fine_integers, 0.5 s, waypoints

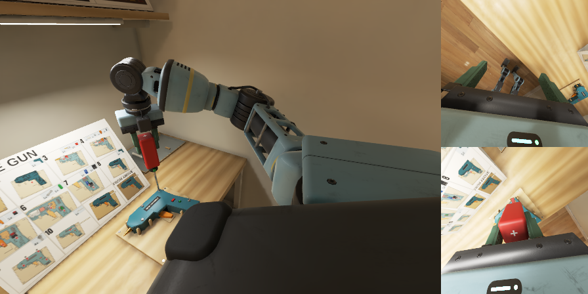R 513 -448 235, 5 -3 -100, -61 -79 -1, 42. L 456 252 330, 0 0 -100, 41 -91 0, 110. Base. Head -70 34. Camera 147 -84 543, 28 -78 -55, -94 -34 0
51267,-44778,23523,29570,-10113,950,4175,45618,25206,33007,30672,6582,-18,11000,0,0,0,-12262,5848

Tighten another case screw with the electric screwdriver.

51138,-44385,23406,29437,-10062,1117,3179,45606,25217,32971,30672,6582,-23,11000,0,-3,0,-12252,5851
